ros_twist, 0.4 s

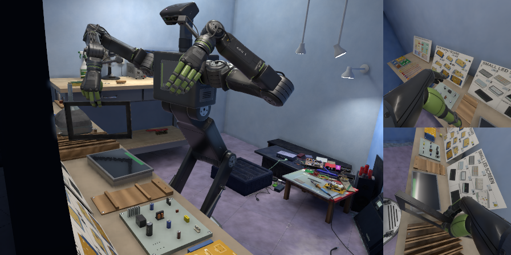R 407 -139 237, -19 -15 -97, 72 65 -24, 0, tips 15 39 124, 24 52 125, 6 53 124, -10 42 56, -22 42 51. L 438 328 388, 36 -42 -84, -76 -65 1, 96, tips 15 12 123, 21 -106 124, 4 -106 125, -13 -107 122, -28 -104 102. Base. Camera 1064 946 513, -73 -62 -29, -66 75 5

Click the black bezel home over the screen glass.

right_twist: {linear: {x: -0.008, y: 0.071, z: -0.008}, angular: {x: -0.04, y: 0.06, z: -0.39}}
right_gripper: {position: 0.000}
right_thumb: {thumb_x: 0.000, thumb_y: 0.000, thumb_z: 0.000}
right_index: {index_x: 0.000, index_y: 0.000, index_z: 0.000}
right_middle: {middle_x: 0.000, middle_y: 0.000, middle_z: 0.000}
right_ring: {ring_x: 0.000, ring_y: 0.000, ring_z: 0.000}
right_little: {little_x: 0.000, little_y: 0.000, little_z: 0.000}
left_twist: {linear: {x: 0.000, y: -0.001, z: 0.000}, angular: {x: 0.00, y: 0.00, z: 0.00}}
left_gripper: {position: 0.096}
left_thumb: {thumb_x: 0.000, thumb_y: 0.000, thumb_z: 0.000}
left_index: {index_x: 0.000, index_y: 0.000, index_z: 0.000}
left_middle: {middle_x: 0.000, middle_y: 0.000, middle_z: 0.000}
left_ring: {ring_x: 0.000, ring_y: 0.000, ring_z: 0.000}
left_little: {little_x: 0.000, little_y: 0.000, little_z: 0.000}
cmd_vel: {linear: {x: 0.000, y: 0.000}, angular: {z: 0.000}}
